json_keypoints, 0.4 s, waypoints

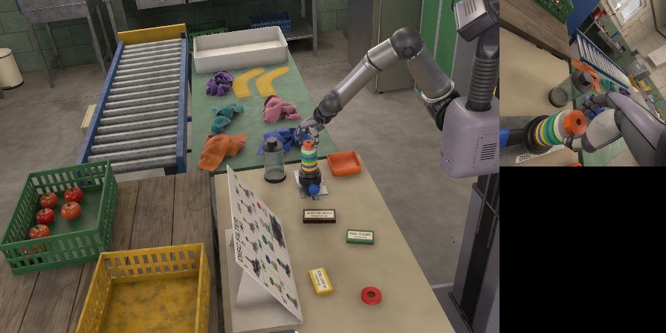R 493 -277 177, 0 1 -100, 72 -69 -1, 45, tips 13 11 105, 20 68 105, 5 69 106, -9 34 55. Base. Camera 750 1170 1093, -2 -83 -56, -99 10 -10
{"arm": {"points": [493.8, -277.7, 296.9, 469.9, -254.6, 177.1, 516.9, -299.5, 176.7], "thumb": [13.0, 10.6, 104.6], "index": [19.6, 67.9, 105.2], "middle": [5.4, 68.5, 105.5], "ring": [-8.8, 33.5, 55.5]}, "base": [0.0, 0.0, 0.000]}

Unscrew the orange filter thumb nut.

{"arm": {"points": [492.7, -275.5, 296.9, 501.3, -243.5, 177.0, 484.6, -306.5, 176.7], "thumb": [13.1, 10.3, 104.5], "index": [19.5, 67.7, 105.2], "middle": [5.3, 68.6, 105.5], "ring": [-8.8, 33.5, 55.6]}, "base": [0.1, -0.1, 0.000]}
